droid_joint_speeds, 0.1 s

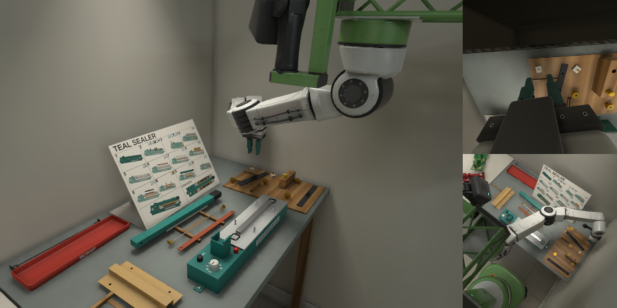R joints 8 67 76 54 -67 -81 24, 809 -407 109, 1 -12 -99, -99 -12 0, 29. Torso joints 481. Base. Camera 208 762 617, 49 -79 -37, -84 -54 3

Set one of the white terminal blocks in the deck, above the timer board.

[0.08, -0.12, -0.03, -0.21, 0.06, 0.17, 0.09, 0.69, 0.001, 0.000, 0.000, 0.00]
